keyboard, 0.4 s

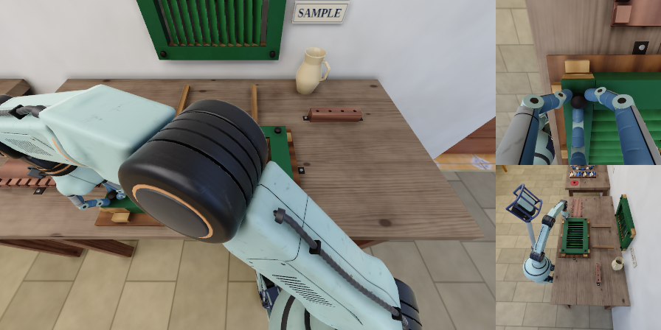R -365 453 207, 0 100 1, 50 -1 86, 23, tips 0 -19 146, 18 10 146, -17 10 146. Base. Head -11 56. Camera 517, 0 83 56, 100 0 0

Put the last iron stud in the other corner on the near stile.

> r16 k1 x1 index -1 -1 0
